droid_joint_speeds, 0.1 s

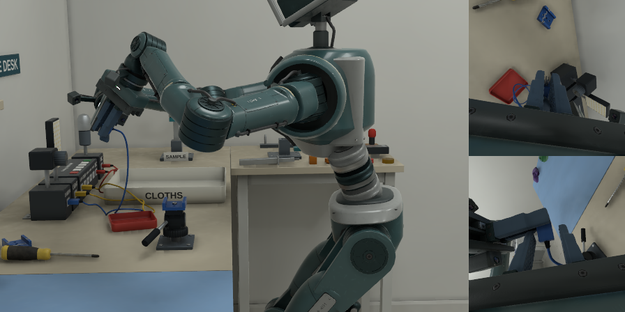R joints 77 -17 -53 38 -66 72 -6, 484 262 254, -34 88 -32, 53 -10 -84, 36. L joints 77 63 -53 118 -110 93 -63, 491 287 259, 56 -1 -83, 77 -36 53, 10. Torso joints 348. Base. Camera -89 1674 466, 19 -96 -18, -98 -19 -2

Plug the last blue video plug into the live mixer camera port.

[0.00, -0.01, 0.00, -0.01, 0.00, 0.00, -0.01, 1.00, 0.00, 0.00, 0.00, 0.00, 0.00, 0.00, 0.00, 1.00, 0.000, 0.000, 0.000, 0.00]
